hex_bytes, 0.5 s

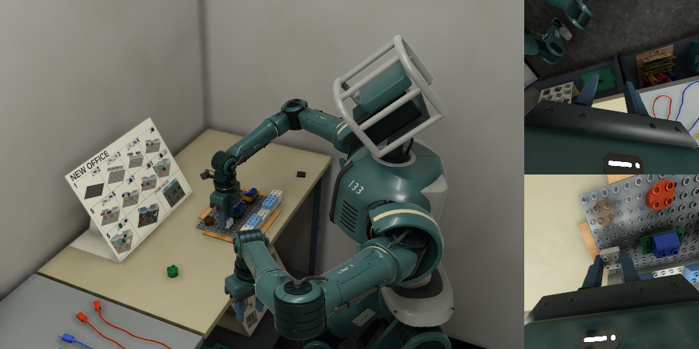R -104 1056 1439, 0 100 1, 45 -1 89, 31. L -21 996 985, 0 100 0, -81 0 -59, 46. Base. Camera 1103, 0 52 85, 100 -1 0

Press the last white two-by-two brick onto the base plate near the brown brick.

81F8458A47FF8027BCFFF80080080080080080094C800800800
